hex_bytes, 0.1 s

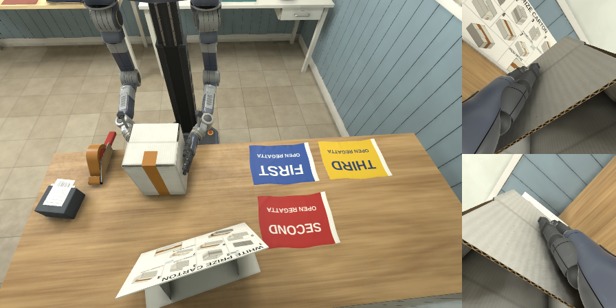R -313 799 507, 94 0 -34, -34 0 -94, 30, tips 55 104 75, 27 143 97, 4 154 102, -17 143 100, -40 123 85. L -227 802 512, -89 0 -45, -45 0 89, 30, tips 55 -104 75, 26 -143 97, 5 -154 102, -17 -143 100, -40 -124 84. Base. Camera 1745, 3 84 54, 100 -3 0

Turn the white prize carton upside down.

8047F2827800800800B1D80080080080080080080080E7F27FE80F7EE80080080080880981C800800800B0F800800800800800800800800800800800800800800800800800800
